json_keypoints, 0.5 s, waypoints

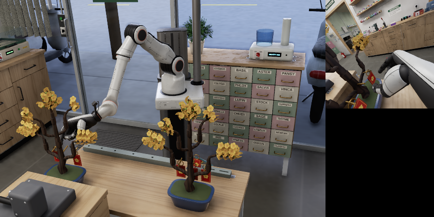R 590 -537 171, 78 -29 -55, -34 -94 2, 26, tips 21 34 176, 22 100 178, 9 62 105, -14 57 94, -31 55 84. Base. Camera 2030 71 1033, -90 -7 -43, -5 100 -6
{"arm": {"points": [496.4, -502.3, 237.7, 597.8, -515.6, 170.8, 582.2, -558.9, 171.6], "thumb": [21.4, 33.5, 176.5], "index": [21.6, 100.1, 178.1], "middle": [8.9, 61.6, 105.2], "ring": [-13.9, 57.3, 94.0], "little": [-30.5, 55.0, 84.4]}, "base": [0.0, 0.0, 0.000]}

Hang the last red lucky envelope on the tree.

{"arm": {"points": [500.9, -304.6, 208.2, 601.1, -325.5, 141.2, 582.0, -368.2, 142.4], "thumb": [21.4, 32.7, 176.5], "index": [21.3, 99.8, 178.1], "middle": [8.9, 61.8, 105.6], "ring": [-13.9, 57.4, 94.2], "little": [-30.0, 55.7, 84.1]}, "base": [0.0, -0.1, 0.000]}
